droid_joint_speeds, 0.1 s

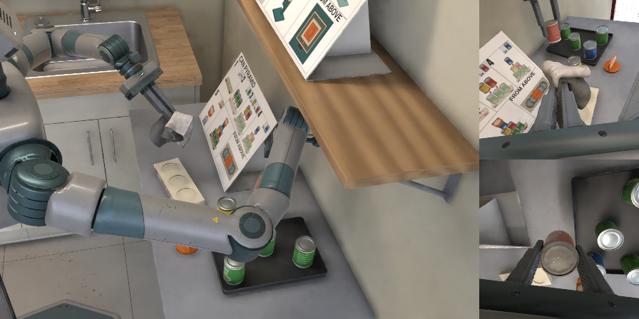R joints 72 32 -63 82 -96 97 76, 680 -173 173, -6 24 -97, -50 -85 -18, 58. L joints 53 58 -51 138 -111 57 5, 521 120 257, 41 -67 -61, -90 -42 -14, 9. Torso joints 776. Base. Camera 7 -1086 1225, 40 64 -65, 87 -49 6

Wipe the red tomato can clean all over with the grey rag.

[-0.21, -0.06, 0.27, 0.38, 0.38, -0.28, 2.11, 0.63, 0.00, 0.00, 0.00, 0.00, 0.00, 0.00, 0.00, 0.95, 0.000, 0.000, 0.000, 0.00]
